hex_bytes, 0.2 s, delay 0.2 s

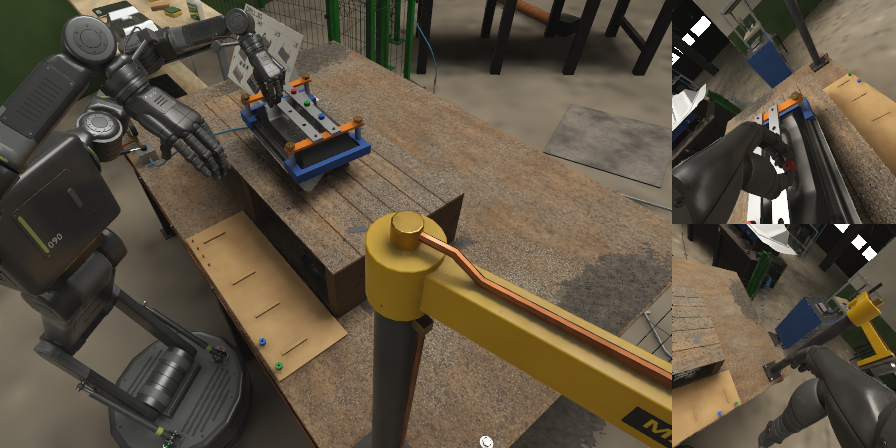R -272 451 595, 0 100 0, 94 0 -33, 96, tips 15 -12 123, 21 106 124, 4 106 125, -13 107 122, -28 104 102. L -233 664 1149, 0 100 0, -69 0 72, 9, tips 14 -34 124, 24 -60 125, 6 -57 125, -10 -43 56, -22 -42 51. Base. Camera 1090, -4 73 69, 100 5 0

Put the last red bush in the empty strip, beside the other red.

8008008008008008000008008008008008008008008008008008008008008008007428AE867800800800FFF800800800800800800800800800800800800800800800800800800
